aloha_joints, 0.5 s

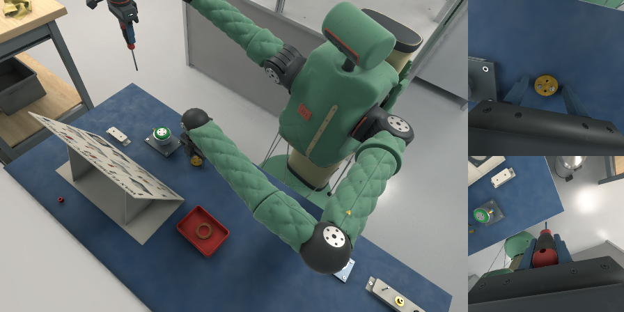R joints -21 100 52 108 110 -116 -149, 551 -595 277, 0 0 -100, -4 -100 0, 32. L joints 101 12 -92 109 -81 86 -77, 588 -183 15, 0 0 -100, -13 99 0, 66. Torso joints 454. Base. Camera 936 283 900, -43 -36 -82, -73 68 8
[1.756, 0.217, -1.609, 1.904, -1.406, 1.507, -1.336, 0.60, -0.364, 1.748, 0.916, 1.878, 1.917, -2.023, -2.606, 0.29, 0.454, 0.000, 0.000, 0.000]

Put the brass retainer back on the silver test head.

[1.757, 0.218, -1.610, 1.907, -1.412, 1.506, -1.334, 0.30, -0.364, 1.748, 0.916, 1.878, 1.917, -2.023, -2.606, 0.00, 0.454, 0.000, 0.000, 0.000]
